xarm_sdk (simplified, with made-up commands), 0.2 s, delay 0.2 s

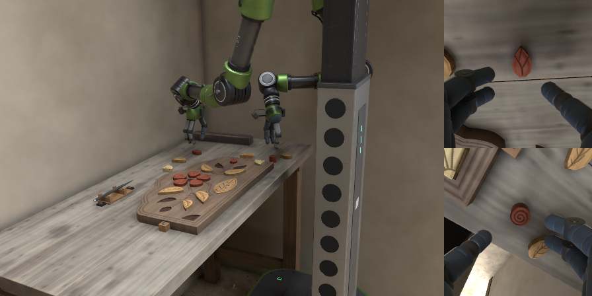R 174 -117 72, 0 0 -100, 65 -76 0, 55, tips 0 -37 145, 12 36 147, -12 35 147. L 508 -89 62, -1 1 -100, -16 -99 -1, 48, tips 0 33 145, 12 -32 146, -12 -32 146. Base. Camera -422 1434 560, 45 -84 -29, -89 -46 -3
right.set_servo_cartesian([173.7, -117.2, 71.9, 180.0, -0.2, 40.4])
right.set_gripper_position(372)
right.move_thumb(0.0, -36.6, 145.4)
right.move_index(11.5, 35.9, 146.6)
right.move_middle(-11.5, 35.4, 146.6)
left.set_servo_cartesian([508.4, -89.3, 61.9, -179.6, 0.5, -9.0])
left.set_gripper_position(326)
left.move_thumb(0.0, 33.4, 145.0)
left.move_index(11.5, -32.1, 146.0)
left.move_middle(-11.5, -32.1, 146.0)
base.move(0.0, 0.0, 0.0)

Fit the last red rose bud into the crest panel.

right.set_servo_cartesian([173.9, -116.9, 71.9, 180.0, -0.2, 40.4])
right.set_gripper_position(375)
right.move_thumb(0.0, -36.9, 145.4)
right.move_index(11.5, 36.6, 146.3)
right.move_middle(-11.5, 35.5, 146.5)
left.set_servo_cartesian([511.0, -93.2, 60.9, -179.9, 0.0, -7.6])
left.move_thumb(0.0, 33.3, 145.1)
left.move_index(11.5, -32.0, 146.0)
left.move_middle(-11.5, -32.0, 146.0)
base.move(0.1, -0.1, 0.0)
